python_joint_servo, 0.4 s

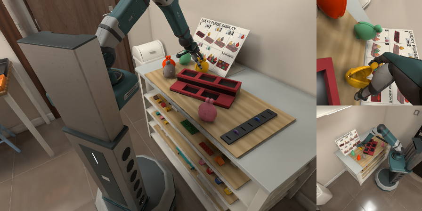R joints 23 48 102 -13 -47, 627 -258 881, 5 -50 -87, 97 21 -7, 89, tips 15 -5 124, 21 99 126, 4 99 125. Torso joints 681. Base. Camera -439 -507 1440, 67 38 -63, 42 -90 -9
arm.servo_j([0.405, 0.836, 1.776, -0.222, -0.814])
arm.gripper.move(0.089)
arm.move_thumb(0.015, -0.005, 0.124)
arm.move_index(0.021, 0.099, 0.126)
arm.move_middle(0.004, 0.099, 0.125)
torso.move(0.681)
base.move(0.000, 0.000, 0.000)

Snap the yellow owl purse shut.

arm.servo_j([0.405, 0.834, 1.778, -0.223, -0.814])
arm.gripper.move(0.075)
arm.move_thumb(0.015, 0.005, 0.124)
arm.move_index(0.021, 0.091, 0.126)
arm.move_middle(0.004, 0.090, 0.125)
